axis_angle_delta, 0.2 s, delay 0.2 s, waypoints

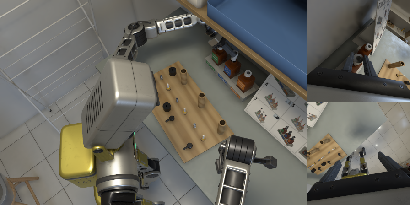R 379 -138 1209, 0 0 -100, 0 -100 0, 110. L 559 416 1031, 59 -53 -61, -58 -80 14, 28. Base. Camera 242 -325 2049, -6 48 -88, 98 -12 -13

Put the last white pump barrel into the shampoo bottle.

right position: -0.1 0.0 0.0
left position: 0.2 0.2 -0.8; rotation: -0.81 0.58 0.04 0.4; gripper: 1.3
base: 0.0 0.0 0.0
